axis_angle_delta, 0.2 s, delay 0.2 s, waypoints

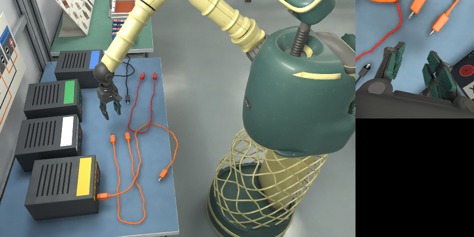R 802 -160 955, 0 0 -100, 92 39 0, 48. Camera 712 899 1978, -15 -68 -72, -98 19 2

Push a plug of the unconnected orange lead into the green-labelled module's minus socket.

position: 0.6 8.0 -1.5; rotation: 0.00 -0.01 -1.00 15.1
